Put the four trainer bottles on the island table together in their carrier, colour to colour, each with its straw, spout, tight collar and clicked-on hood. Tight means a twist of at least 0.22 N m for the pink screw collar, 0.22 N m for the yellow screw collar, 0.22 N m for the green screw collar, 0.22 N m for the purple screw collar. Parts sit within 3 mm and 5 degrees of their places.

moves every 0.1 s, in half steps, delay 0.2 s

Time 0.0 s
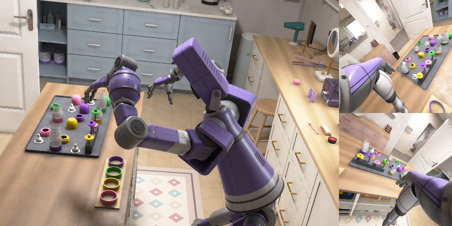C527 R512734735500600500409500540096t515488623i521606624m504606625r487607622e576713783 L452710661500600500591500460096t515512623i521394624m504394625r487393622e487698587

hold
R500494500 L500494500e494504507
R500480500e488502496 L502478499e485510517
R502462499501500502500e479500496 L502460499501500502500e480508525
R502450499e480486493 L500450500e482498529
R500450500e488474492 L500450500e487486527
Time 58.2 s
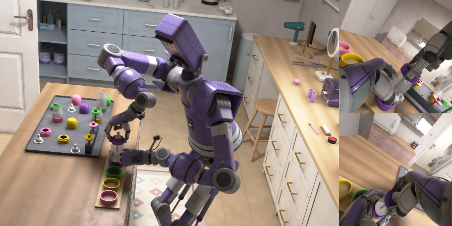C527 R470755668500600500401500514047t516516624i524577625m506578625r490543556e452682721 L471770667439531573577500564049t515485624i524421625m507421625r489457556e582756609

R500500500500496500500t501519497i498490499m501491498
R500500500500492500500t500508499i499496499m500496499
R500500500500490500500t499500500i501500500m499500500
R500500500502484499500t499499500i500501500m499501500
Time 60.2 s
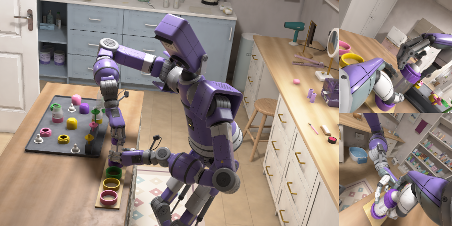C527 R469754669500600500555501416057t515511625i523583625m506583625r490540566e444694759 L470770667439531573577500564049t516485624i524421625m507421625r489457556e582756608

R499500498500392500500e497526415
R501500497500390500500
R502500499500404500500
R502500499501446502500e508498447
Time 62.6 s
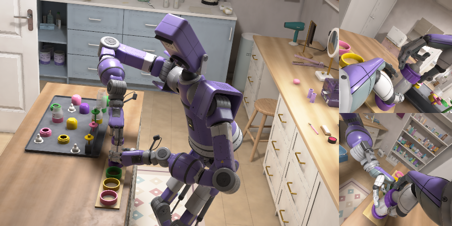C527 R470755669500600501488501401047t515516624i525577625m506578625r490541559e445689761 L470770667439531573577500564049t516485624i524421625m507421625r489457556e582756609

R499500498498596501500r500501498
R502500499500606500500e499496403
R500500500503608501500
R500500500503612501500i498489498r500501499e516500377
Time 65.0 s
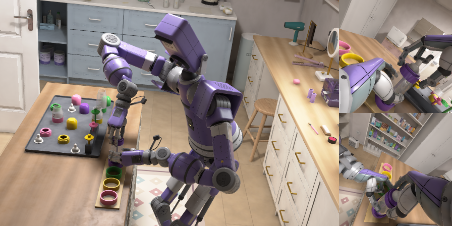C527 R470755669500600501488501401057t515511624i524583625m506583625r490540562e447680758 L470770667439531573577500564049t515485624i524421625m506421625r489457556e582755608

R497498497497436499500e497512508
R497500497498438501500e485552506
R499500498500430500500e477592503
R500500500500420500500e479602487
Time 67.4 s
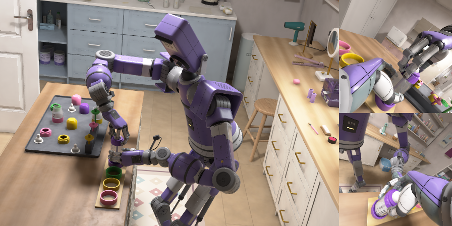C527 R469755669500600501570501428047t515516624i524577625m506579625r490540563e443699756 L470770667439531573577500564049t515484624i524421626m506420626r489457556e582755608

R499500503498576501500e512442523
R501500502500572500500r500500497e507466512
R501500502499572498500e500498504
R500500500500576500500r500501497
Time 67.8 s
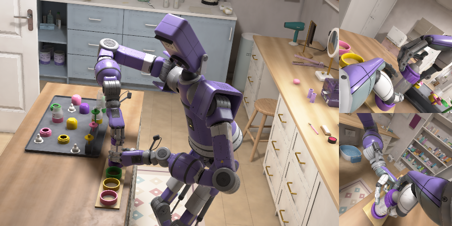C527 R470755669500600501518501402047t515515624i524577625m506578625r490541560e445688762 L470770667439531573577500564049t515484624i524421626m506420626r489457556e581756608

R499500498500582500500
R499500498500590500500
R500500500500600500500t501520496r500501498
R500500500501608502500e503494393
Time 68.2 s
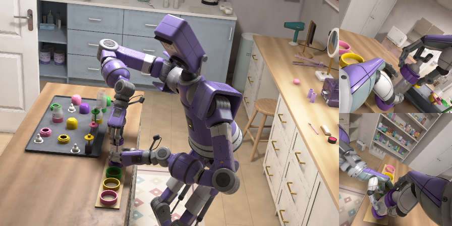C527 R470755669501600500459500409047t515516624i524577625m506578625r490541557e444690757 L470770667439531573577500564049t515485624i524421626m506420626r489457556e581756608

R502502499501610502500
R502502499503608501500e518496382
R503504501504610498500e532474385
R503500501503602501500e545446399 Le500502500
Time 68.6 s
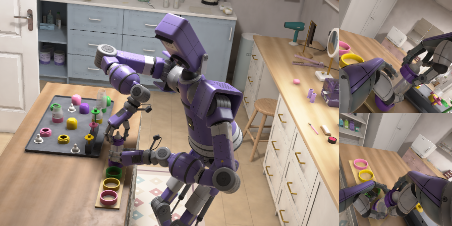C527 R469755668501600499403500476047t515516624i524577625m506578625r490542556e446690734 L470770667439531573577500564049t515485624i524421626m506420626r489457556e582755609

R503500501503566501500e533460439
hold
hold
hold
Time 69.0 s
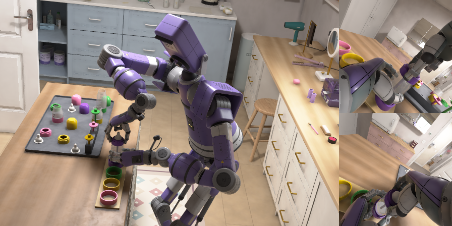C527 R470755668500600499401500515047t515515624i524576625m506578625r490542556e452683721 L471770667439531573577500564049t515485624i524421626m507421626r489457556e582756608

R501500502502496499500t500515498i499492499m501491498r500501500
R500500500502494499500t500505500i499497500m500497500r500501500
R500500500500492500500t500499500i500501500m500501500r500499500
R501500502500484500500i500501500r500499500
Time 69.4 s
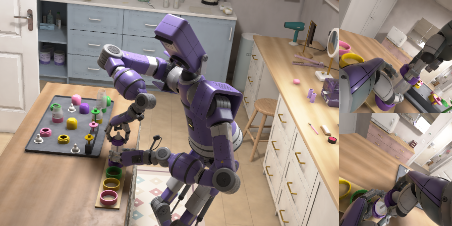C527 R469755668500600500401500512048t516515624i524577625m506578625r490543556e452683721 L470770667439531573577500564049t515485624i524421626m506421626r489457556e582756608

R501500502500454500500t499499500i500502500m500502500e490488534
R500500500499424498500t499498500i500502500m500502500
R500500500499410498500t499496500i500503500m500504500e477492585
R500500500500406500500i500503500m500502500
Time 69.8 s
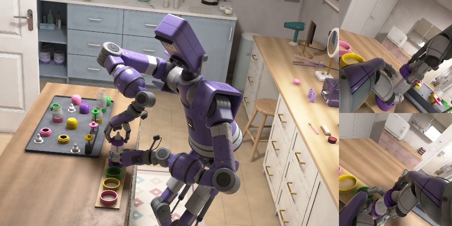C527 R470755668500600500402500479052t516513624i524580625m506580625r490542556e450681728 L470770667439531573577500564049t515485624i524421626m506421626r489457556e582755608

R500498500500406500500t500498500r500500502e484506597 Lt504463489m499519495
R498498501500404500500r500499505e490504602
R498500501499404498500t500501500r500500507
R498500501499408498500r500499506e503500570
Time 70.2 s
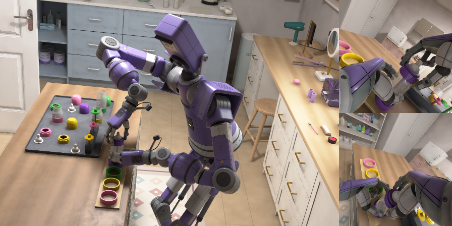C527 R470755669500600501439500421058t515510624i524583625m506582625r490542558e446681748 L470770667439531573577500564049t515485624i524421626m506421626r489457556e582756608

R498500501499420498500r500499505
R500498500497430499500i499500500e513468521
R499498498497440499500r500499502e510472504
R497498497500442500500r500500501e495514509
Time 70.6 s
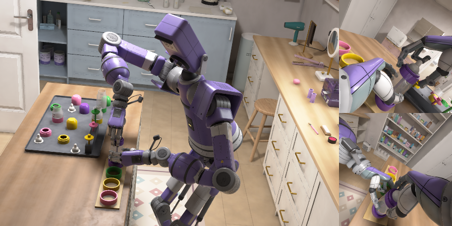C527 R470756669500600501496501400057t515511624i524583625m506582625r490540565e448678758 L470770667439531573577500564049t515485624i524421626m506421626r489457556e582756608

R497498497500440500500r500500501e480566515
R498500501499440498500e479586511
R501500502499458498500e486566504
hold
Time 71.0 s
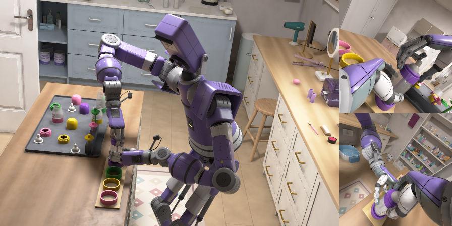C527 R469755669500600500539500408057t515511624i523583625m506582625r490540566e445688760 L470770667439531573577500564049t515485624i524421626m506421626r489457556e582756608

hold
R500502500500500500500
hold
Rt500501500i500499500m501499500
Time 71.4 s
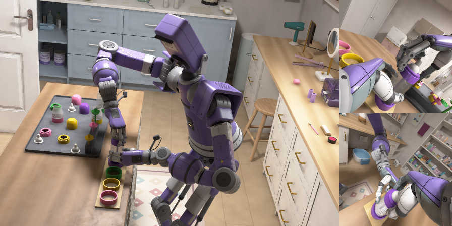C527 R470755669500600500546500411057t515511624i523583625m506582625r490540566e445692760 L470770667439531573577500564049t515485624i524421626m506421626r489457556e582755609

R500500500500502500500t500505500i500495500m501495500
R500500500500504500500
R500500500500506500500t499505500i500495500m500495500
R500500500500506500500t499499500i500495500m499500500
R500502500501524502500t500508499i500496500m500496499e504470500
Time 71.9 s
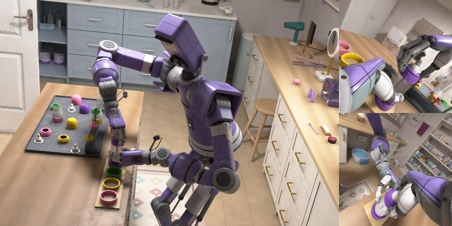C527 R470755669501600500544500410050t515514624i523579625m507579626r490540566e445691760 L470770667439531573577500564049t515485624i524421626m506421626r489457556e582755609

R498502501501550502500t502523496i499491499m500489497r500500497
R501500502500562500500t504536491i499485497m500483495e507474506
R503500501500554500500t504535491i498483497m499482495r500500497e499508503
R500500500500544500500t504536490i498481496m499480495r500500497
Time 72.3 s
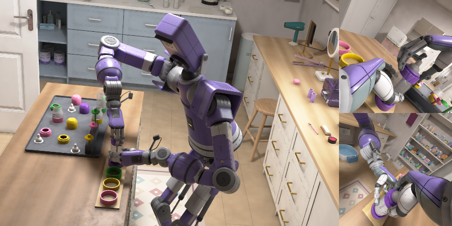C527 R470755669500600500515500401047t515516624i524577626m507579625r490540564e446685761 L470770667439531573577500564049t516485624i524421626m506421626r489457556e582755609

R497500499500538500500
R499500498500534500500m500480494r500500497
R500500500500534500500t504536489r500501497
R500500500500534500500
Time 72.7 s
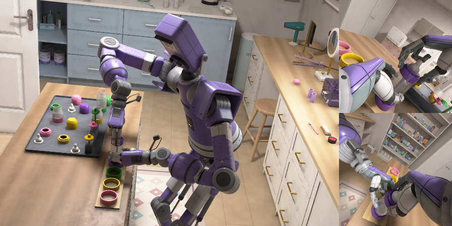C527 R470755669500600500485500401046t515516625i524577625m506578625r490540561e445688760 L470770667439531573577500564049t516485624i524421626m506421626r489457556e582756608

R500500500500534500500m499481494r500501497
R500500500500534500500
R500500500500534500500e498494475
R500500500500534500500t505536489r500501499
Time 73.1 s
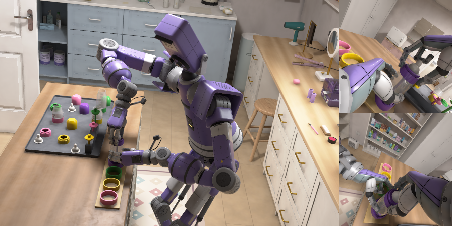C527 R469755669500600500461500408046t515516624i524577625m507578625r490541557e445689757 L470770667439531573577500564049t515485624i524421626m506421626r489457556e582755608

R500500500500534500500
R500500500500536500500
R500500500500536500500
R500500500500534500500t509536489m499480494r500501499
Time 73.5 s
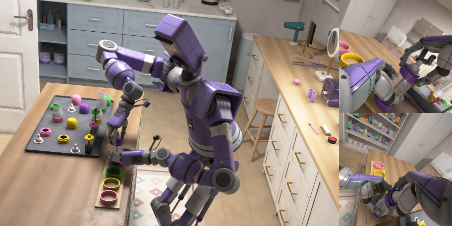C527 R470755668500600499439500421046t512516624i525576625m507578625r490542556e444688750 L470770667440531574577500563049t515485624i524421626m506421626r489457556e581756608

R500500500501526502500
R498500501503520501500t513536489
R498500501502516499500
R500500500500498500500 L500500500500500500500
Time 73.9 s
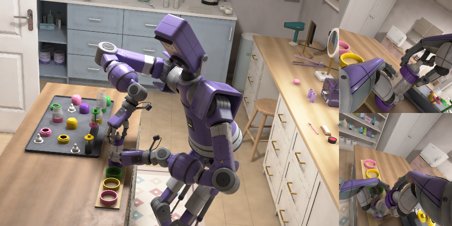C527 R470755668500600500425499434046t510516624i525575625m508578625r490543555e445689744 L470770667440531574578500563049t515484624i524420626m506420626r489457556e581755608

Rt514537489i496483496
hold
R500500500500502500500
Rt513537489m498480494
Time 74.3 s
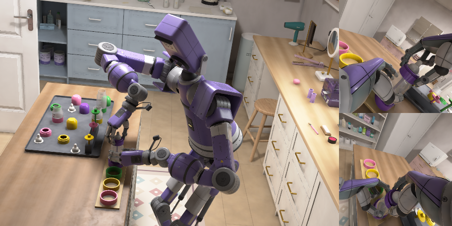C527 R470755668499600499427499432046t512516624i524576625m508578625r490543555e445689745 L470770667441531575579500562049t514484624i524420626m506420626r489457556e581755607

Rt511529493i498487497m498485496 Lt503473494i499515498m500515496
R500498500t504510499i499495499m499495499 L502500499t501490499i500505500m500505499
R500496500t500499500i500501500m501500500 L503498497t500501500i500499500m500499500
R500496500t500499500i500501500m501501500
Rt500499500i500502500m500502500 Lt500502500i499498500m500499500
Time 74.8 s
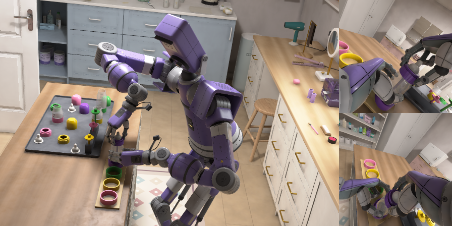C527 R470755668500600499427499432048t512514624i524576625m507579626r490543555e445689745 L471770667441531575579500562051t514485624i525419626m506419626r489457556e581755607

Rt500499500i500502500m500502500 Lt500502500i500498500m500498500
R500494500t501495500i500506500m500506500r500499502 L502500499t500506500i500495500m500495500r500501501
R500476500t502492500i499508500m499508500r500499505 L510494487t501511500i500490499m500490499r500501505
R496454506t502495500m499506500r500499505 L523488473t501513500i500487499m500487499r501503507
